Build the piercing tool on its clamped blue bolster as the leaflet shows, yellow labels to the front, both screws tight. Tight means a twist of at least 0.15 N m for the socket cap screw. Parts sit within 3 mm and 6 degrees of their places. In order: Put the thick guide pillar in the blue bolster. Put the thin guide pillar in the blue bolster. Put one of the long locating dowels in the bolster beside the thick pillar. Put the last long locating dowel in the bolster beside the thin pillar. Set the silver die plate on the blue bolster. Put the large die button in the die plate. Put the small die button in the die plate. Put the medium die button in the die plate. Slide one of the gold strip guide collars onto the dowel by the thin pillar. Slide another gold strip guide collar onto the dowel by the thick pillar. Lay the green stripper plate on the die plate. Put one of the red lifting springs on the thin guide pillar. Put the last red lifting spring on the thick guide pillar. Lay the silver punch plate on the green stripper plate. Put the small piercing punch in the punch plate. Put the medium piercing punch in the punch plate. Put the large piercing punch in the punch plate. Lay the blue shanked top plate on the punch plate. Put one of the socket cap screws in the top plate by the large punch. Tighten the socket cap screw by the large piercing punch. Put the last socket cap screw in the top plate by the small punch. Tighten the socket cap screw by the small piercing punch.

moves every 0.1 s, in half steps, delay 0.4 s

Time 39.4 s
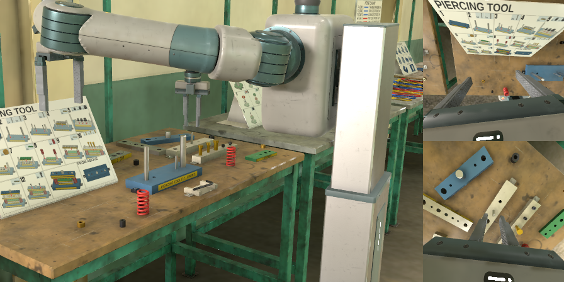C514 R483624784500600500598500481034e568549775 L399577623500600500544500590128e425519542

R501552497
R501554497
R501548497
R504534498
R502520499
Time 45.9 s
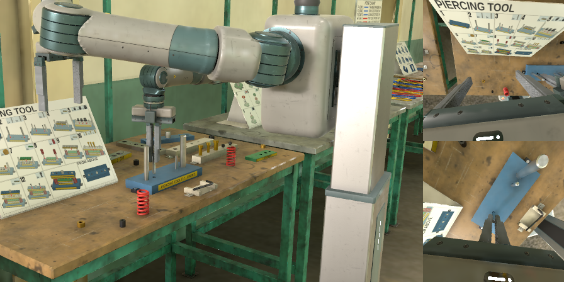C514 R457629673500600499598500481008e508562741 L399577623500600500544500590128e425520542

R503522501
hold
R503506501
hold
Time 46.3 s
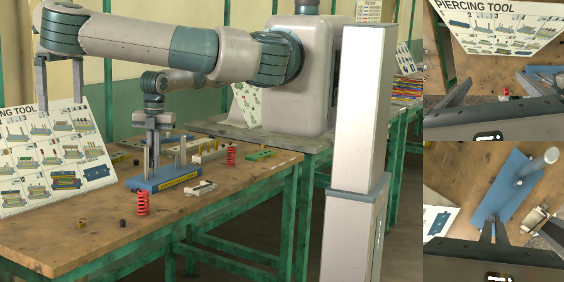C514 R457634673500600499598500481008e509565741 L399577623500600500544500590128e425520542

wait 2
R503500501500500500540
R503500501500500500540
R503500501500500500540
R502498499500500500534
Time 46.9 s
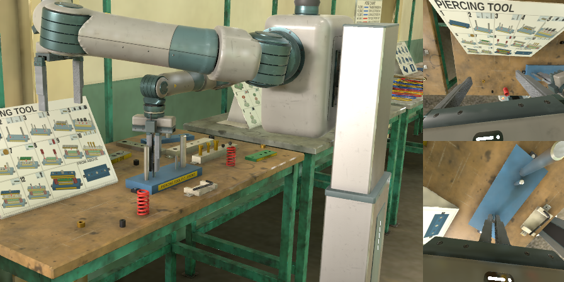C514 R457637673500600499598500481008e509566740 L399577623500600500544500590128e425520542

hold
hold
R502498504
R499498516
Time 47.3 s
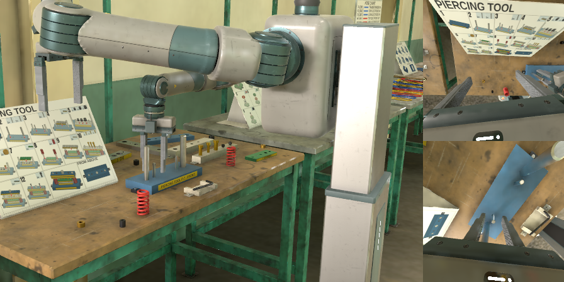C514 R457637673500600499598500481049e509566740 L399577623500600500544500590128e425520542

R495496534500502500500
R487492565500506500500
R475488596500510500500
R462486623500512500500
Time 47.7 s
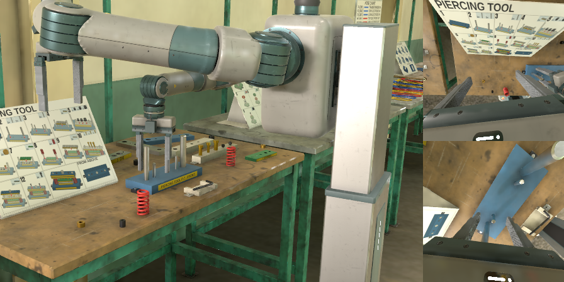C514 R457637673500600499598500481076e509566740 L399577623500600500544500590128e425520542

R453484639500514500500
R442484645500516500500
R433482645501516502500
R424482641501516502500
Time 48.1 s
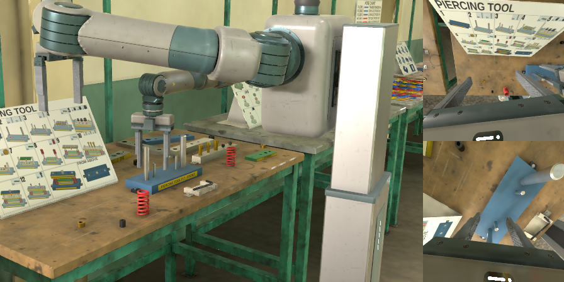C514 R454636681500600499598500479076e512565744 L399577623500600500544500590128e425520542

R417484635503516501500
R408484631503516501500
R402488623503516501500
R402494611504516503500
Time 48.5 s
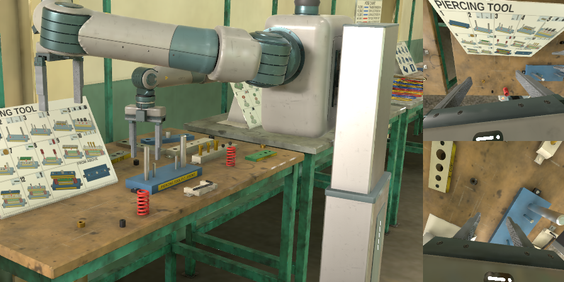C514 R446634703501600499596499471076e517561750 L399577623500600500544500590128e425520542

R405502599504514503500
R417514579504512503500
R434528559
R457534538504506503500
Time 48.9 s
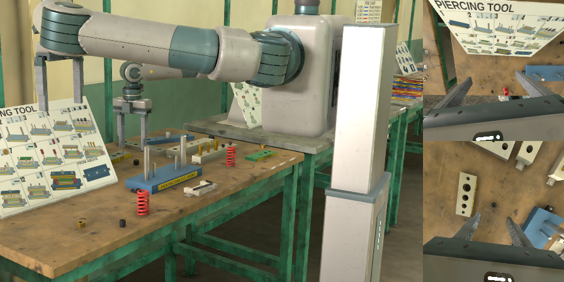C514 R431632725501600499593499463076e513557747 L399577623500600500544500590128e425520542

R477530521
R493520508
R498510501501500502500
hold
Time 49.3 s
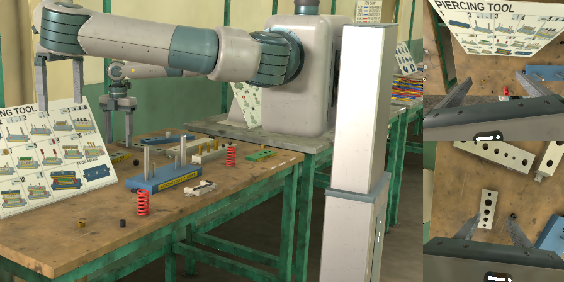C514 R417634739501600499590499456076e502556736 L399577623500600500544500590128e425520542

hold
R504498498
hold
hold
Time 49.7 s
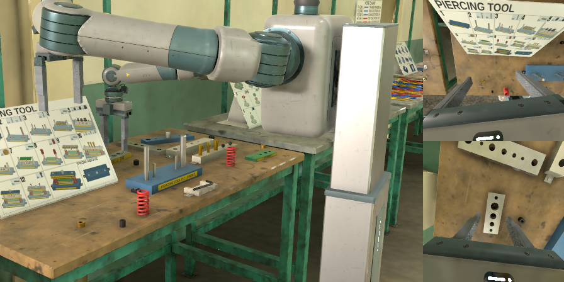C514 R414638742500600500589500455076e498557731 L399577623500600500544500590128e425520542

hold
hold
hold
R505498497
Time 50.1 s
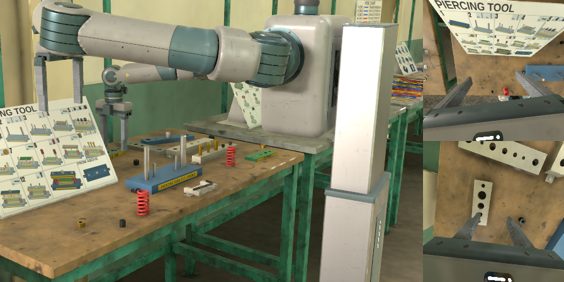C514 R414638742500600500589500455076e498557730 L399577623500600500544500590128e425520542

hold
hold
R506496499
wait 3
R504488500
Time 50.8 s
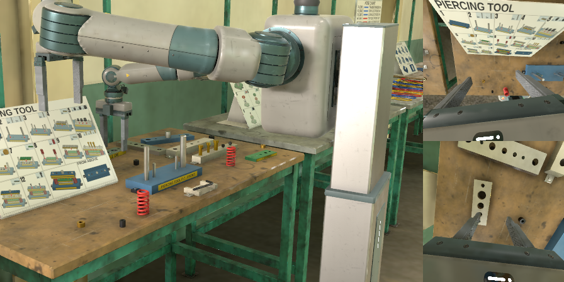C514 R414638742500600500589500455076e498557731 L399577623500600500544500590128e425520542

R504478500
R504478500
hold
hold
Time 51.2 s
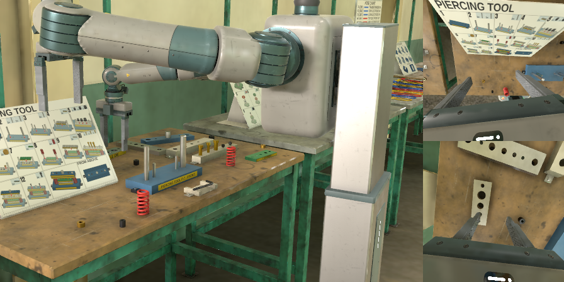C514 R414638742500600500589500455076e498557731 L399577623500600500544500590128e425520542

hold
hold
B503500500
B512499500
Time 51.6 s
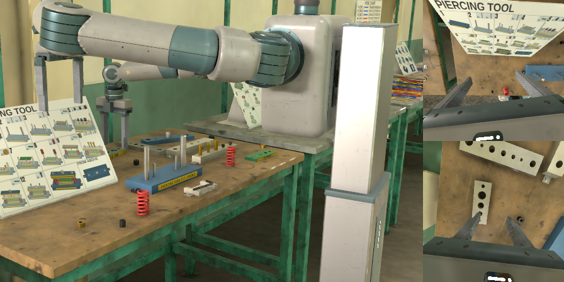C514 R414635742500600500589500455076e499556732 L399577623500600500544500590128e425520542

B523497499
B531496498
B531496498
B525497499
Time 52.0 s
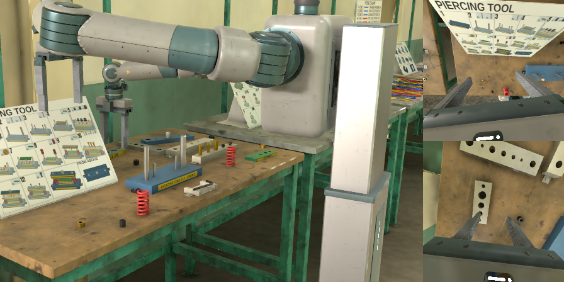C514 R414635742500600500589500455076e498556732 L398577623500600500544500590128e425520543

B513498500
hold
hold
hold
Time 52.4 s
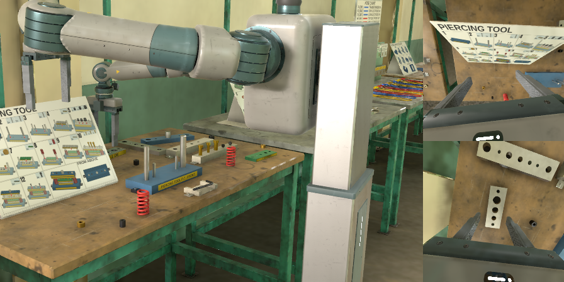C514 R403636750500600500589499454076e489556738 L386578632501600500545500589128e415520550

hold
hold
hold
hold
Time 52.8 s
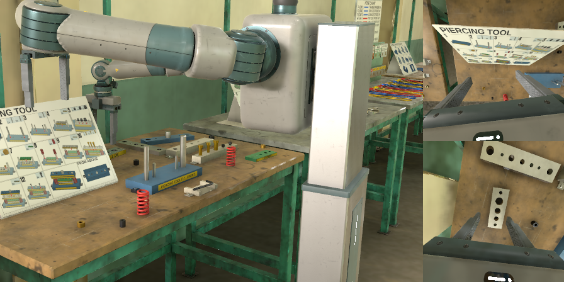C514 R403634751500600500589500455076e487556742 L387576631500600500545500589128e413519551

hold
hold
hold
hold
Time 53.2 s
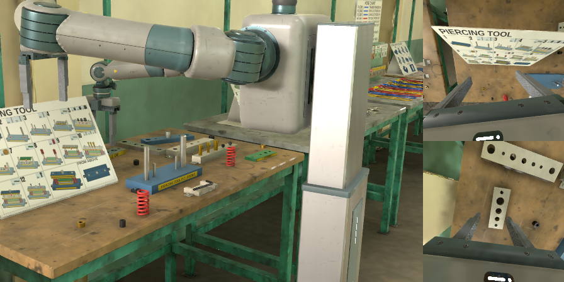C514 R402636751500600500589500454076e486556740 L386577632501600500545500589128e412520552

hold
hold
R513500503
R522504507
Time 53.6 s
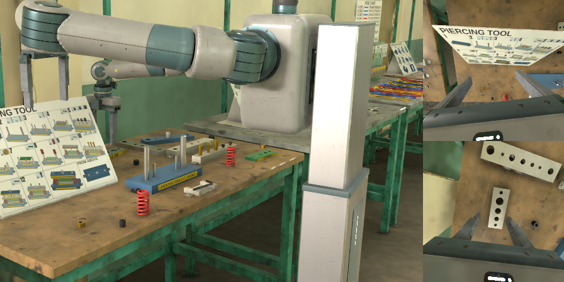C514 R402635751500600500589500454076e487556741 L386577632500600500545500589128e413520551

R528510510
R531512513
R528510510
R522506507
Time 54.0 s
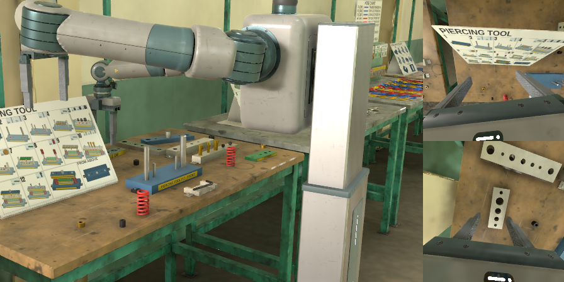C514 R402635751500600500589500455076e487556741 L386577632500600500545500589128e413520551

R513502504
hold
hold
hold
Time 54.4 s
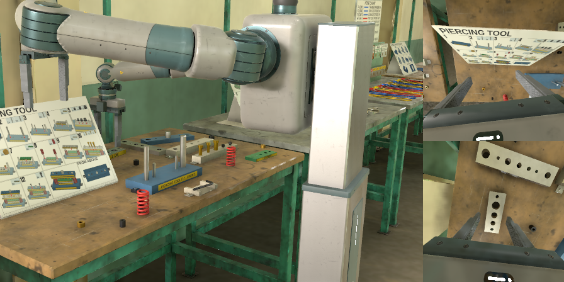C514 R406637753500600500589500454076e491557746 L386577632500600500545500589128e413520551

hold
R504512498
R502528499500502500500
R502544499
R502548499
R504542498
